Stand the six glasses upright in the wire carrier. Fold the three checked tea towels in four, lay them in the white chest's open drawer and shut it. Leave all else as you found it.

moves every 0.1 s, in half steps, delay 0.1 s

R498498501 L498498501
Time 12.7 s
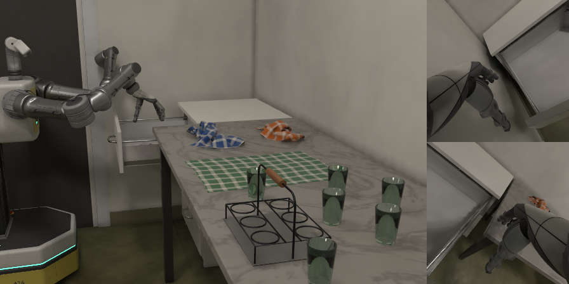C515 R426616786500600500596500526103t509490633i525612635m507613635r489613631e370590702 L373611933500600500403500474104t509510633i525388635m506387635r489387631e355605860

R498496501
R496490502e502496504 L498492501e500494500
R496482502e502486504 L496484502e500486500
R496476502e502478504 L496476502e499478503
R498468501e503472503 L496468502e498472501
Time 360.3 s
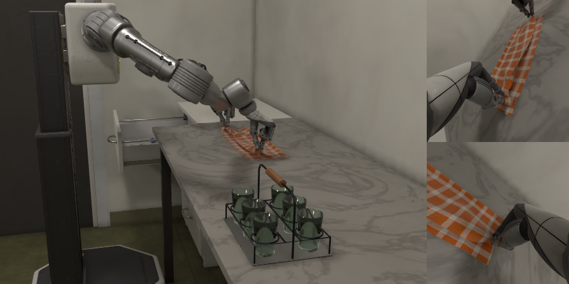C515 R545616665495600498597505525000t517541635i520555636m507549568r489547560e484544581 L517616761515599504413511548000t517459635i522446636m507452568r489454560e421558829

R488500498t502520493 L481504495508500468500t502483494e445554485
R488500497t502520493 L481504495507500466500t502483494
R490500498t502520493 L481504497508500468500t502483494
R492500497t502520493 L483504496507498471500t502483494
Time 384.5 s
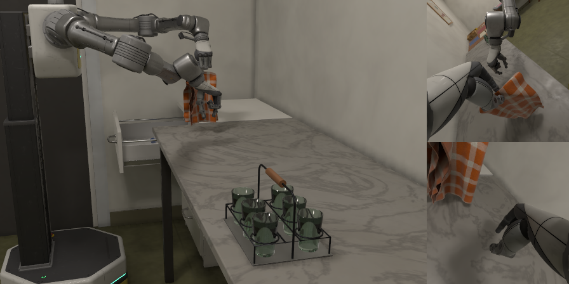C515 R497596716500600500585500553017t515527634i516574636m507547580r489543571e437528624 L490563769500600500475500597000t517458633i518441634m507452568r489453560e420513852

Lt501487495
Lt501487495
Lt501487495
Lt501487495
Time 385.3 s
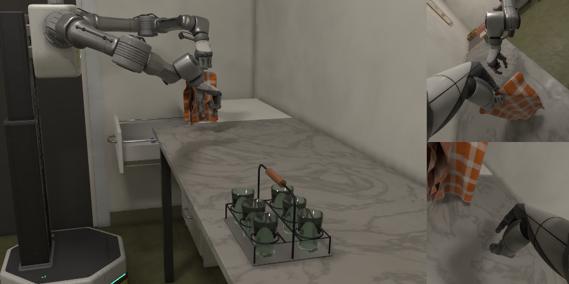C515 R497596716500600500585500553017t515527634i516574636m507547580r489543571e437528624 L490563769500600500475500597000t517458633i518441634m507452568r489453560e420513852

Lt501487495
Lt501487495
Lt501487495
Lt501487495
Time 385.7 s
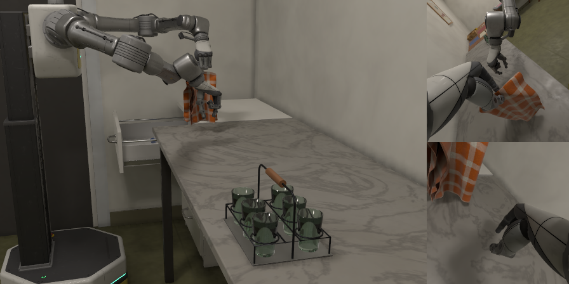C515 R497596716500600500585500553017t515527634i516574636m507547580r489543571e437528624 L490563769500600500475500597000t517458633i518441634m507452568r489453560e420513852

L493498505t501487495
L481498521t501487495
L464498542t501487495
L448498562503500501500t501487495
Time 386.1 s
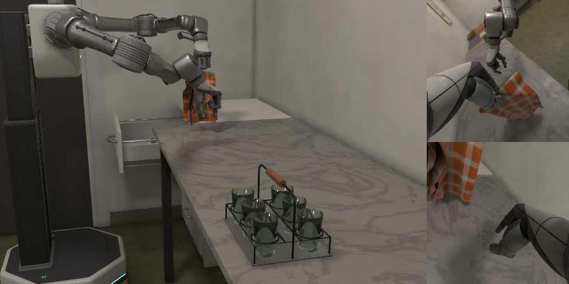C515 R498596716500600500585500553017t515527634i516574636m507547580r489543571e437528625 L487563772500600500475500597000t517458633i518441634m507452568r489453560e419513854

L441498574t501487495
L438498577503500501500t501487495
L438498577503500501500t501487495e441490565
L436498578503500503500t501487495e438488562
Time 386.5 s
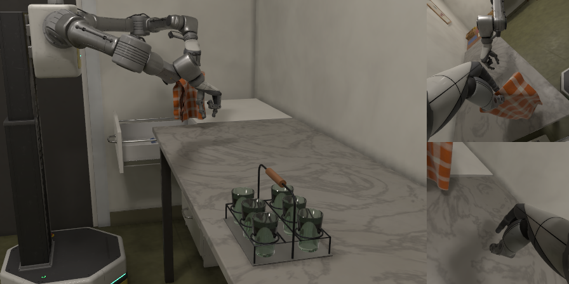C515 R497596717500600500585500553017t515527634i516574636m507547580r489543571e437528624 L475563787500600502475498597000t517458633i518441634m507452568r489453560e408513868

L438498577503500503500t501487495e439490555
L438500577t501487495e435490552
Re504504505 L438500577503500501500t501487495e430486550
L438500577503500503500t501487495
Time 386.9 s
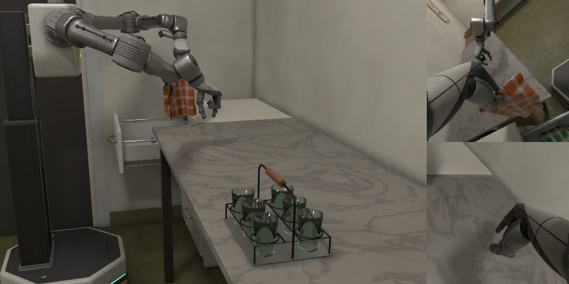C515 R497596717500600500585500553017t515527634i516574636m507547580r489543571e436528625 L462563803500600503475497597000t517458633i518441634m507452568r489453560e394510881

L436500578503500503500t501487495
L438500577t501487495
L438502577503500503500t501487495
L438504577505500502500t501487495
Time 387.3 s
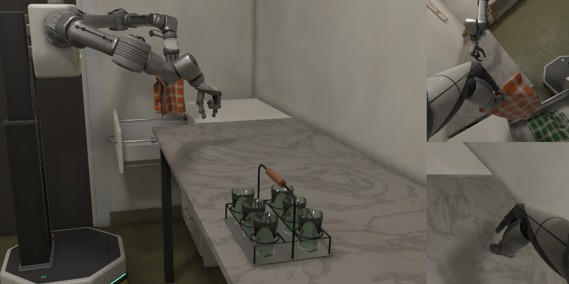C515 R497596717500600500585500553017t515527634i516574636m507547580r489543571e437528625 L449563819499600505475495597000t517458633i518441634m507452568r489453560e377507891

L438504577t501487495
L437506575503500503500t501487495e422470521
L439506575t501487495
L439504575503500503500t501487495
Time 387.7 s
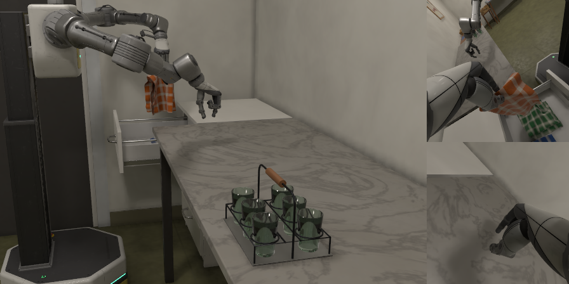C515 R497596717500600500585500553017t515527634i516574636m507547580r489543571e437528625 L436564835498600508474492596000t517458633i518441634m507452568r489453560e359502896

L439506575505502502500t501487495
L440508577t501487495
L442512578503500501500t501487495
L447518578503500503500t501487495
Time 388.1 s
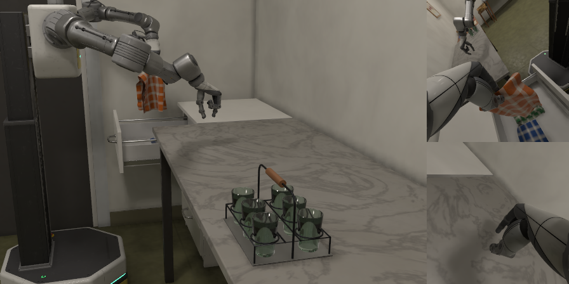C515 R497596717500600500585500553017t515527634i516574636m507547580r489543571e437528625 L423566851498599510475490596000t517458633i518441634m507452568r489453560e342495898

L450526576503500503500t501487495
L457534576503500501500t501487495
L462540578t501487495
L464544579503500501500t501487495
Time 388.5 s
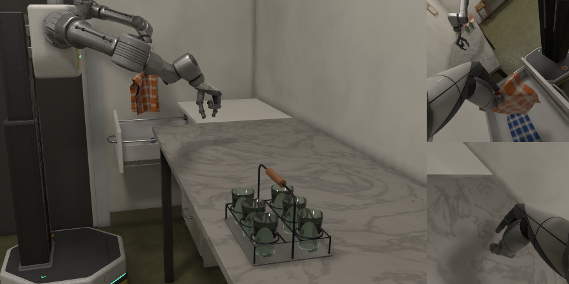C515 R497596717500600500585500553017t515527634i516574636m507547580r489543571e437528625 L413573868497599511475489596000t517458633i518441634m507452568r489453560e331491897

L466546576t501487495
L467546575t501487495
L468546573503500501500t501487495
L470542567t501487495
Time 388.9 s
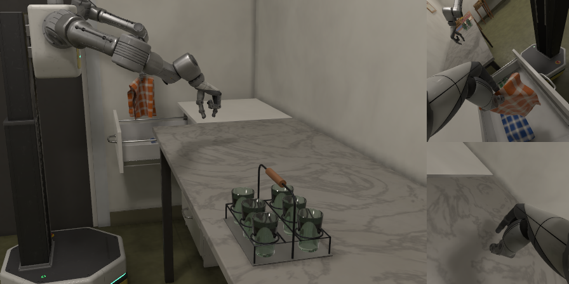C515 R497596717500600500585500553017t515527634i516574636m507547580r489543571e437528625 L406583885497599512475488596000t517458633i518441634m507452568r489453560e327492897

L474536560504500500500t501487495
L480528548t501487495e508510503
L485520535t501487495e510506502
L492508517t501487495
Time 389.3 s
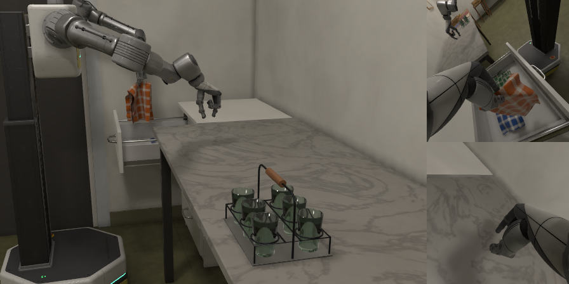C515 R497596717500600500585500553017t515527634i516574636m507547580r489543571e437528625 L401590896497599513475487596000t517458633i518441634m507452568r489453560e327494897

Lt501487495
Lt501487495
Lt501487495
Lt501487495
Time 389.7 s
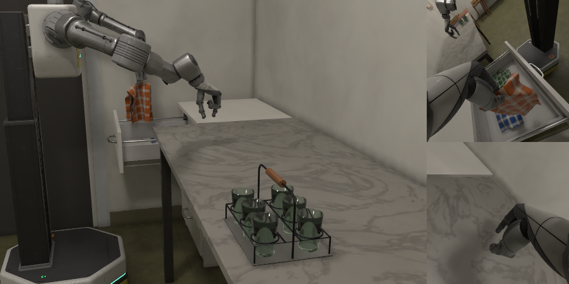C515 R497596717500600500585500553017t515527634i516574636m507547580r489543571e437528625 L400592898497599513475486596000t517458633i518441634m507452568r489453560e327494897

Lt501487495
L498498496t501487495
L499498494t501487495
Lt501487495
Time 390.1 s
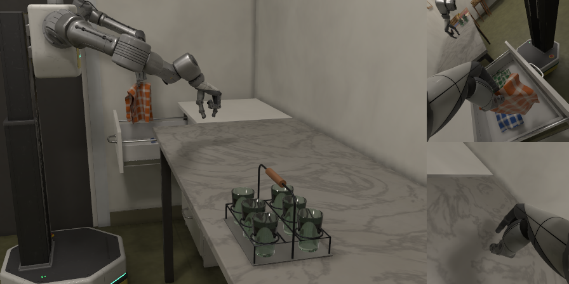C515 R497596717500600500585500553017t515527634i516574636m507547580r489543571e437528625 L400592898497599513475486596000t517458633i518441634m507452568r489453560e327494897

Lt501487495
Lt501487495
Lt501487495
Lt501487495
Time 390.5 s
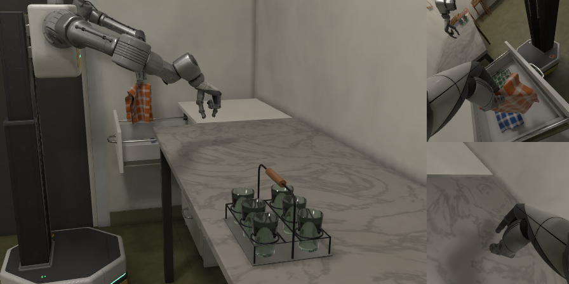C515 R497596717500600500585500553017t515527634i516574636m507547580r489543571e437528625 L400592898497599514475486596000t517458633i518441634m507452568r489453560e327494897

Lt501487495
Lt501487495
Lt501487495
Lt501487495
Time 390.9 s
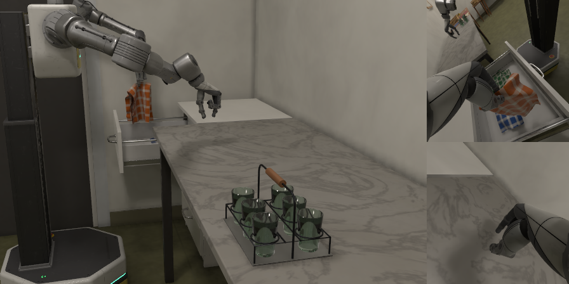C515 R497596717500600500585500553017t515527634i516574636m507547580r489543571e437528625 L400592898497599513475486596000t517458633i518441634m507452568r489453560e327494897

Lt501487495
Lt501487495
Lt501487495
Lt501487495
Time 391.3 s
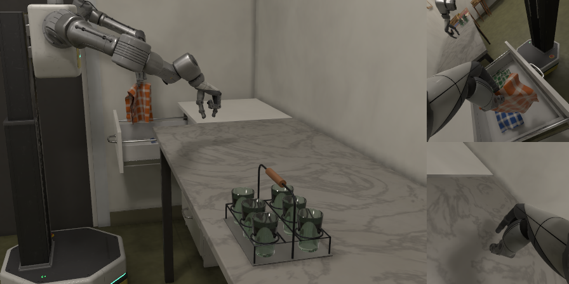C515 R497596717500600500585500553017t515527634i516574636m507547580r489543571e437528625 L400592898497599513475486596000t517458633i518441634m507452568r489453560e327494897

Lt501487495
Lt501487495
Lt501487495
Lt501487495
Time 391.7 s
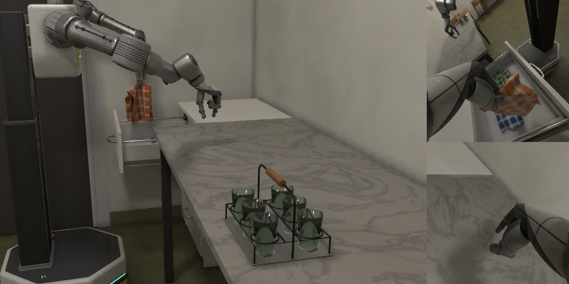C515 R497596717500600500585500553017t515527634i516574636m507547580r489543571e437528625 L400592898497599513475486596000t517458633i518441634m507452568r489453560e327494897

Lt501487495
Lt501487495
Lt501487495
Lt501487495
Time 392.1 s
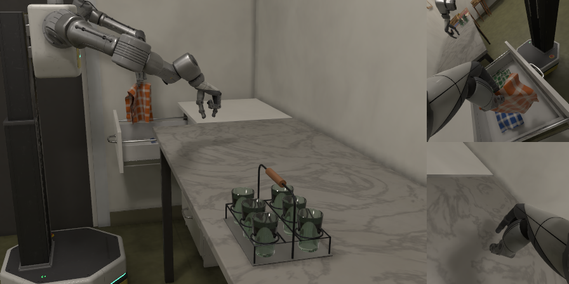C515 R497596717500600500585500553017t515527634i516574636m507547580r489543571e437528625 L400592898497599513475486596000t517458633i518441634m507452568r489453560e327494897

Lt501487495
Lt501487495
Lt501487495
Lt501487495
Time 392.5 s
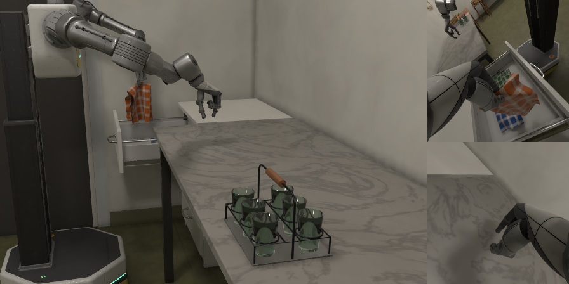C515 R497596717500600500585500553017t515527634i516574636m507547580r489543571e437528625 L400592898497599513475486596000t517458633i518441634m507452568r489453560e327494897

Lt501487495
Lt501487495
Lt501487495
Lt501487495
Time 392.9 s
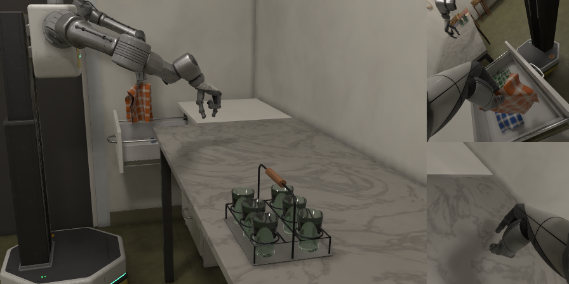C515 R497596717500600500585500553017t515527634i516574636m507547580r489543571e437528625 L400592898497599513475486596000t517458633i518441634m507452568r489453560e327494897

Lt501487495
Lt501487495
Lt501487495
Lt501487495
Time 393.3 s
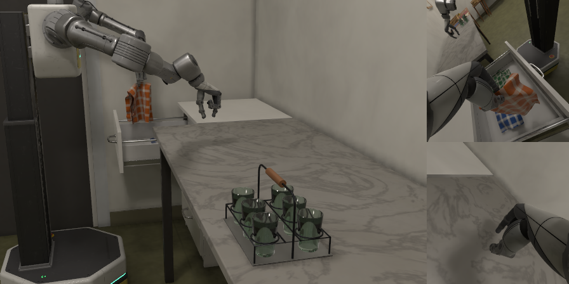C515 R497596717500600500585500553017t515527634i516574636m507547580r489543571e437528625 L400592898497599513475486596000t517458633i518441634m507452568r489453560e327494897

Lt501487495
Lt501487495
Lt501487495
Lt501487495
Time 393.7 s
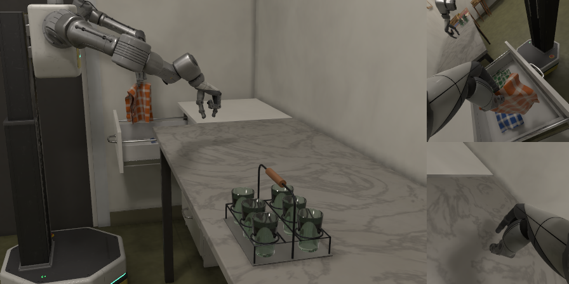C515 R497596717500600500585500553017t515527634i516574636m507547580r489543571e437528625 L400592898497599513475486596000t517458633i518441634m507452568r489453560e327494897

Lt501487495
Lt501487495
Lt501487495
Lt501487495
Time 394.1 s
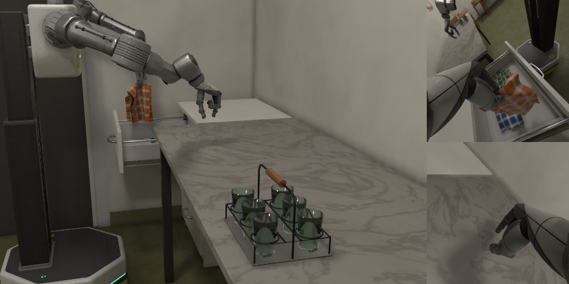C515 R497596717500600500585500553017t515527634i516574636m507547580r489543571e437528625 L400592898497599513475486596000t517458633i518441634m507452568r489453560e327494897

Lt501487495
Lt501487495
Lt501487495
Lt501487495
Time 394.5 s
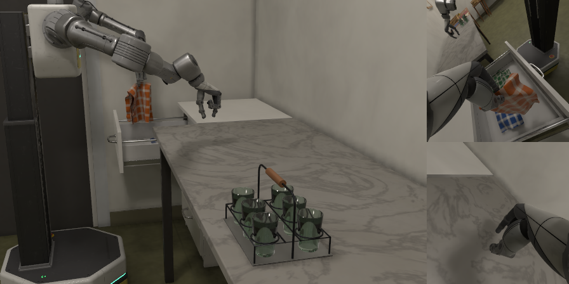C515 R497596717500600500585500553017t515527634i516574636m507547580r489543571e437528625 L400592898497599513475486596000t517458633i518441634m507452568r489453560e327494897

Lt501487495
Lt501487495
L496502502500498500500t501487495
L494510507500494500500t501487495
L492522512500488500500t501487495
L490530517497486499500t501487495
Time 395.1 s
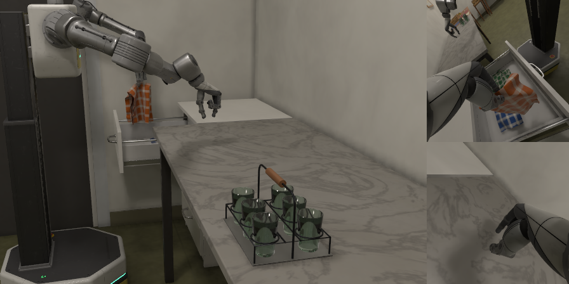C515 R497596717500600500585500553017t515527634i516574636m507547580r489543571e437528625 L400593899496599513473486595000t517458633i518441634m507452568r489453560e327494897

L487532521497484499500t501487495
L487532521499484498500t501487495
L486534519499484498500t501487495
L488532518499484498500t501487495
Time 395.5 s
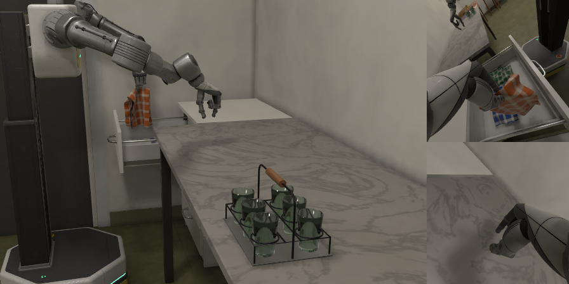C515 R497596717500600500585500553017t515527634i516574636m507547580r489543571e437528625 L398599902495599511464488592000t517458633i518441634m507452568r489453560e327497898

L488534518500484500500t501487495
L490536517500486500500t501487495
L492538512499488498500t501487495
L493538509499488498500t501487495
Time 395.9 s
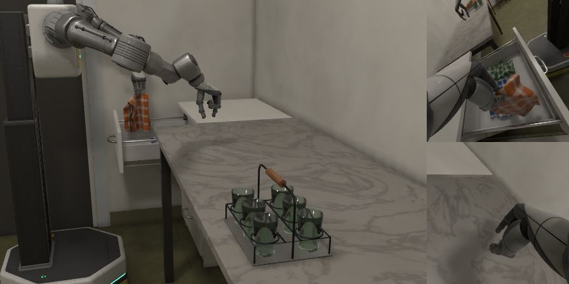C515 R497596717500600500585500553017t515527634i516574636m507547580r489543571e437528625 L396608907494599510452489587000t517458633i518441634m507452568r489453560e328501898

L492538508500488500500t501487495
L493538505500488500500t501487495
L496538502500492500500t501487495
L497538497499494498500t501487495
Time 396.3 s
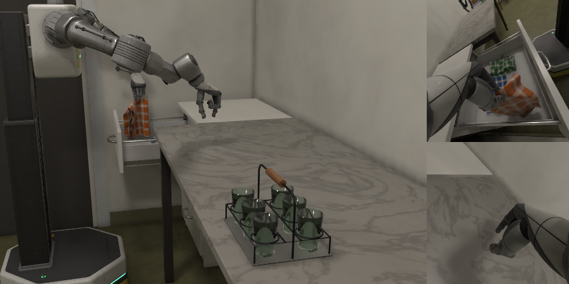C515 R497596717500600500585500553017t515527634i516574636m507547580r489543571e437528625 L395617909494599508445490583000t517458633i518441634m507452568r489453560e329506899

L499536487502498499500t501487495
L499532477502502499500t501487495
L501524467502504499500t501487495e513510501
L501520462503506501500t501487495
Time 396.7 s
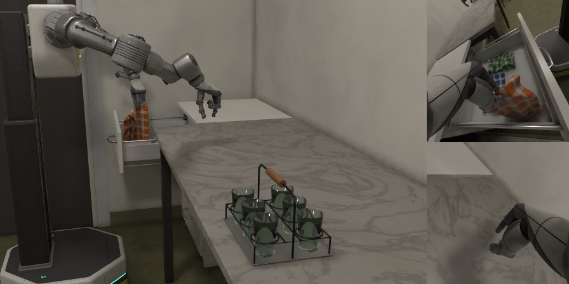C515 R497596717500600500585500553017t515527634i516574636m507547580r489543571e437528625 L394625907494599508443490582000t517458633i518441634m507452568r489453560e330511899

L503520462503508501500t501487495
L503522462503510501500t501487495
L504520463502510499500t501487495
L505518467502510499500t501487495
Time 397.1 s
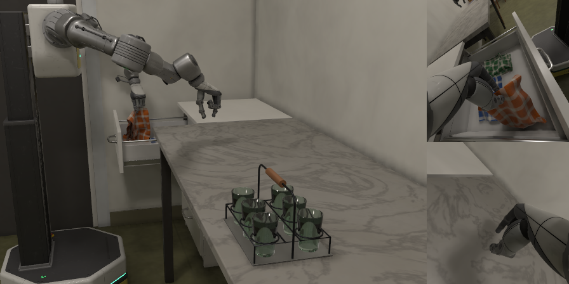C515 R497596717500600500585500553017t515527634i516574636m507547580r489543571e437528625 L395630900494599510448488585000t517458633i518441634m507452568r489453560e332513899

L503514472501510502500t501487495
L501510478501508502500t501487495
L500506485t501487495
Lt501487495
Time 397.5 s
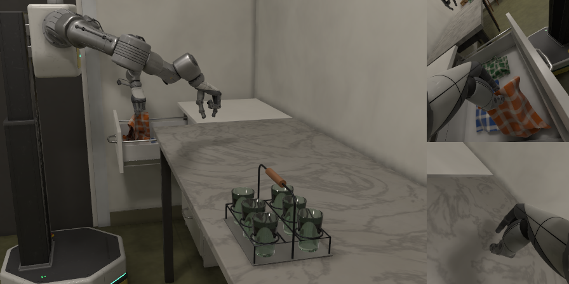C515 R497596717500600500585500553017t515527634i516574636m507547580r489543571e437528625 L396634894494599511454487588000t517458633i518441634m507452568r489453560e334516899

Lt501487495
Lt501487495
Lt501487495
Lt501487495
Lt501487495
Lt501487495
Lt501487495
L498498496500502500500t501487495
L502496488502504499500t501487495
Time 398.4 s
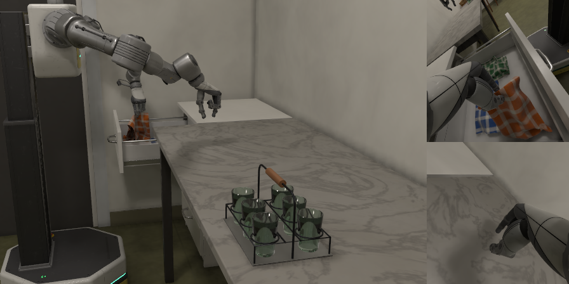C515 R497596717500600500585500553017t515527634i516574636m507547580r489543571e437528625 L396634893494599511454487588000t517458633i518441634m507452568r489453560e334516899

L505494476502508499500t501487495
L507494466503512501500t501487495
L508496457503516501500t501487495
L511498454504516500500t501487495
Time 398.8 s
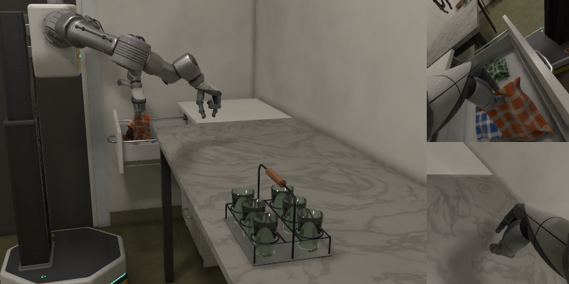C515 R497596717500600500585500553017t515527634i516574636m507547580r489543571e437528625 L397634889494599513460486590000t517458633i518441634m507452568r489453560e335516899

L511500454505514502500t501487495
L508504459505514502500t501487495e522502499
L508504464504512500500t501487495
L506504469504510500500t501487495
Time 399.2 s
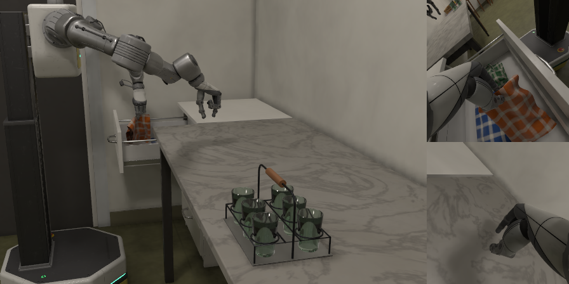C515 R497596717500600500585500553017t515527634i516574636m507547580r489543571e437528625 L400634881495598517470482594000t517458633i518441634m507452568r489453560e338516899

L502502475503508501500t501487495
Lt501487495
Lt501487495
L499498498t501487495
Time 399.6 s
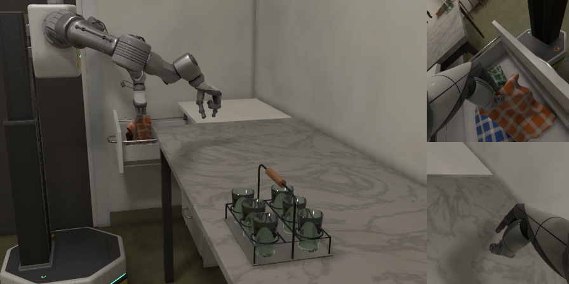C515 R497596717500600500585500553017t515527634i516574636m507547580r489543571e437528625 L401635876495598519476481595000t517458633i518441634m507452568r489453560e341517899

Lt501487495
Lt501487495
Lt501487495
Lt501487495
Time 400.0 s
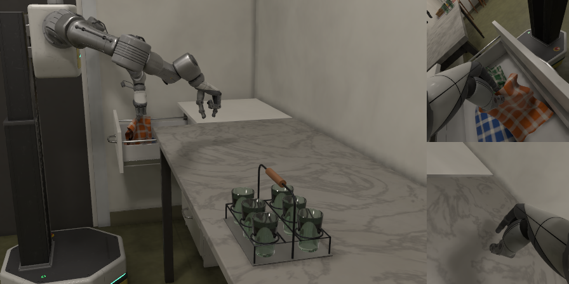C515 R497596717500600500585500553017t515527634i516574636m507547580r489543571e437528625 L401635876495598519476481595000t517458633i518441634m507452568r489453560e341518899

Lt501487495
Lt501487495
Lt501487495
Lt501487495
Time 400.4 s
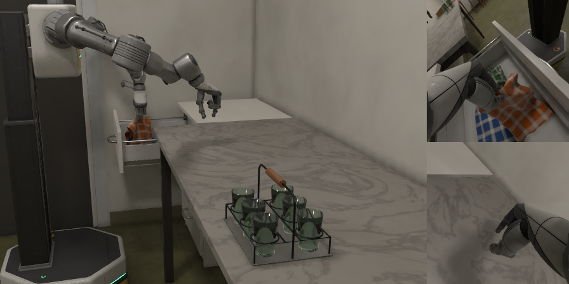C515 R497596717500600500585500553017t515527634i516574636m507547580r489543571e437528625 L401635876495598519476481595000t517458633i518441634m507452568r489453560e341518899

Lt501487495
Lt501487495
Lt501487495
Lt501487495
Lt501487495
L499500498t501487495
L499506492502502499500t501487495
L499514483503506501500t501487495
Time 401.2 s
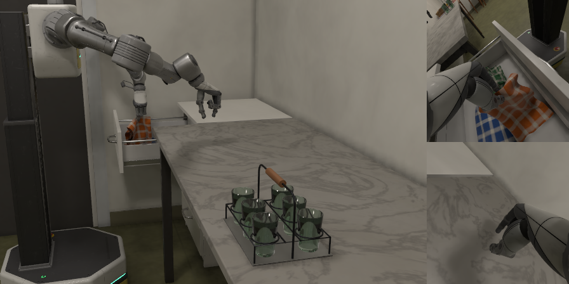C515 R497596717500600500585500553017t515527634i516574636m507547580r489543571e437528625 L401636876495598519476481595000t517458633i518441634m507452568r489453560e341518899

L499522477503508501500t501487495
L501526471503508501500t501487495
L500528470502508499500t501487495
L500530470502510499500t501487495
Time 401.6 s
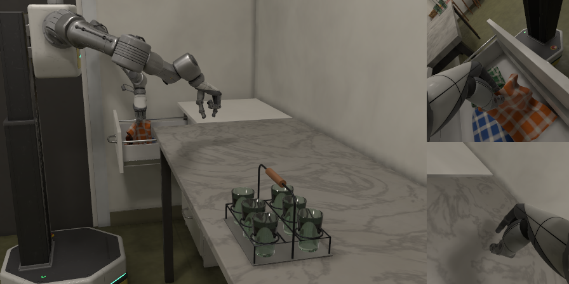C515 R497596717500600500585500553017t515527634i516574636m507547580r489543571e437528625 L401641871496598521481479596000t517458633i518441634m507452568r489453560e343522898

L501530471503510501500t501487495
L501530471503508501500t501487495
L501530473504506498500t501487495
L500530474504506498500t501487495
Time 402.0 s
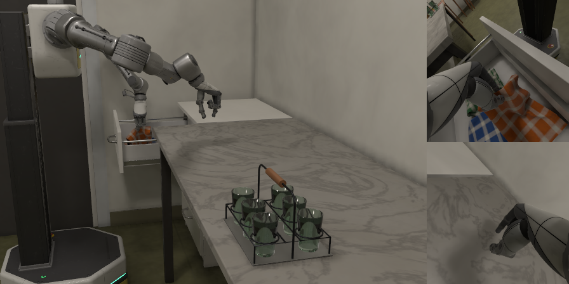C515 R497596717500600500585500553017t515527634i516574636m507547580r489543571e437528625 L402648865497597523487477597000t517458633i518441634m507452568r489453560e347528897

L500528476503508501500t501487495
L501524478503506501500t501487495
L501518482502504499500t501487495
L499512487502504499500t501487495
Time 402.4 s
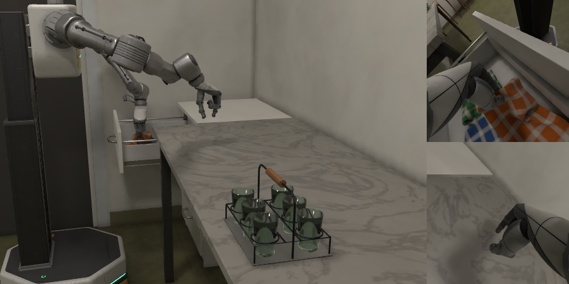C515 R497596717500600500585500553017t515527634i516574636m507547580r489543571e437528625 L403654860497597525492475597000t517458633i518441634m507452568r489453560e350534895

L499506492t501487495
Lt501487495
Lt501487495
Lt501487495
Lt501487495
Lt501487495
L498500496500498500500t501487495
L500506491500496500500t501487495
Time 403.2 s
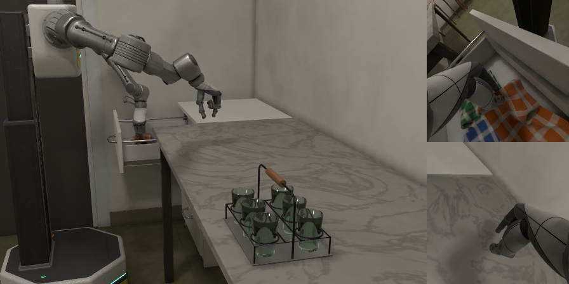C515 R497596717500600500585500553017t515527634i516574636m507547580r489543571e437528625 L403655859498597525493475596000t517458633i518441634m507452568r489453560e351536894

L504514485502492499500t501487495e515512494
L505518481502490499500t501487495e514520492
L508520479502490499500t501487495
L506522478502490499500t501487495
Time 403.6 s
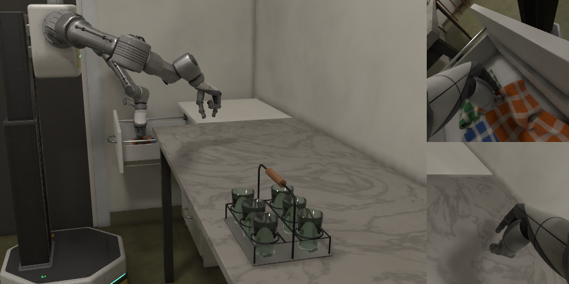C515 R497596717500600500585500553017t515527634i516574636m507547580r489543571e437528625 L404658857497597526488474596000t517458633i518441634m507452568r489453560e352538894

L506520480504490498500t501487495
L504522479502488499500t501487495
L505520482502488499500t501487495
L505518482502490499500t501487495
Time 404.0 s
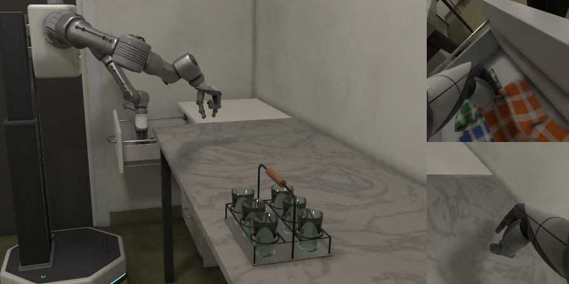C515 R497596717500600500585500553017t515527634i516574636m507547580r489543571e437528625 L405663853494596527481472594000t517458633i518441634m507452568r489453560e353544891

L503516486503492501500t501487495
L502512488502494499500t501487495
L501506493502496499500t501487495
Lt501487495
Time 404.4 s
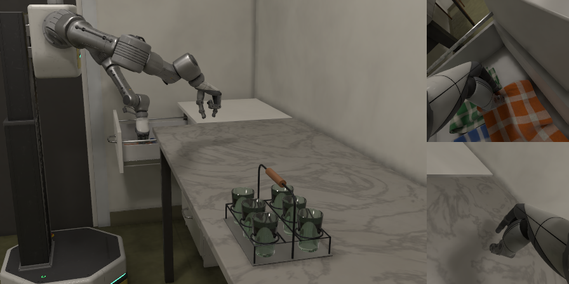C515 R497596717500600500585500553017t515527634i516574636m507547580r489543571e437528625 L406667850492596528475471592000t517458633i518441634m507452568r489453560e353549889

L499500498t501487495
Lt501487495
Lt501487495
Lt501487495
L500498500t501487495
L510500498500498500500t501487495
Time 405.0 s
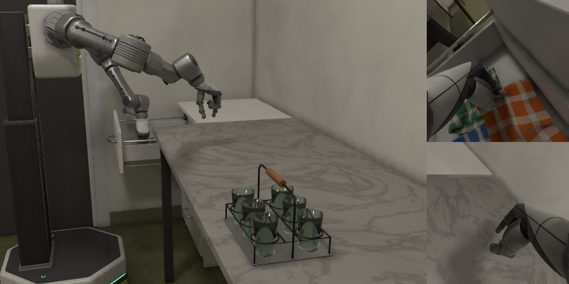C515 R497596717500600500585500553017t515527634i516574636m507547580r489543571e437528625 L406667849492596528474470592000t517458633i518441634m507452568r489453560e353550889

L515502495500496500500t501487495
L511502495500496500500t501487495
Lt501487495
Lt501487495
